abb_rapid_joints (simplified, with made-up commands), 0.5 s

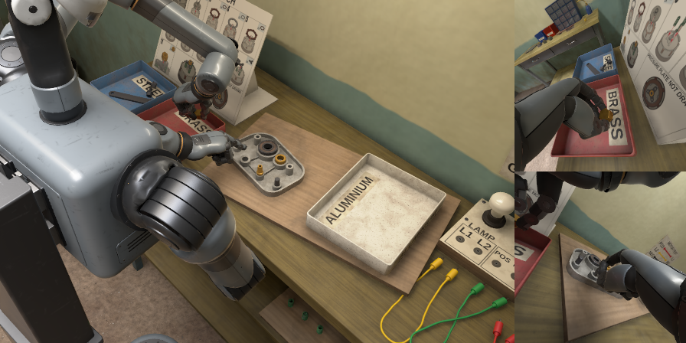R joints 20 7 -74 103 -39 -111 91, 424 36 53, 33 -17 -93, 83 -41 37, 0, tips 36 77 95, 29 107 123, 6 40 65, -13 37 59. L joints 97 51 -113 97 -96 86 -10, 500 204 68, 19 0 -98, 22 -98 4, 12, tips 17 -29 123, 25 -64 125, 6 -53 125, -14 -43 57. Torso joints 766. Camera -230 -613 969, 54 44 -72, 65 -76 2
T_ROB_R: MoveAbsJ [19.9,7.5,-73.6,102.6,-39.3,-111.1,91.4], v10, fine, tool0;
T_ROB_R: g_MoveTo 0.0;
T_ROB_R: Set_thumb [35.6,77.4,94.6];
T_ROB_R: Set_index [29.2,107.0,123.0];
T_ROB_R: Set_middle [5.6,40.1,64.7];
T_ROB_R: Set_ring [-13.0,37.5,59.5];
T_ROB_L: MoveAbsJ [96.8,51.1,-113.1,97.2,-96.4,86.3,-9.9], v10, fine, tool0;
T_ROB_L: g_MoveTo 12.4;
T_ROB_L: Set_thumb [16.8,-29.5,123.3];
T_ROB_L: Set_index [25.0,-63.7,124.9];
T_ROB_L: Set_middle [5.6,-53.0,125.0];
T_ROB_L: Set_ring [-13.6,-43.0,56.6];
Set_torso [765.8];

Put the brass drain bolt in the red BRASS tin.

T_ROB_R: MoveAbsJ [19.8,7.5,-73.7,102.7,-39.3,-111.1,91.4], v10, fine, tool0;
T_ROB_R: g_MoveTo 0.4;
T_ROB_R: Set_thumb [35.6,77.2,94.8];
T_ROB_R: Set_index [29.7,111.2,120.3];
T_ROB_R: Set_middle [5.6,40.2,64.7];
T_ROB_R: Set_ring [-12.8,37.5,59.4];
T_ROB_L: MoveAbsJ [95.7,48.3,-116.5,100.9,-107.8,81.7,-13.6], v80, fine, tool0;
T_ROB_L: g_MoveTo 0.1;
T_ROB_L: Set_thumb [19.8,-40.5,120.8];
T_ROB_L: Set_index [24.0,-53.7,121.9];
T_ROB_L: Set_middle [5.6,-50.1,123.5];
T_ROB_L: Set_ring [-13.4,-42.2,56.5];
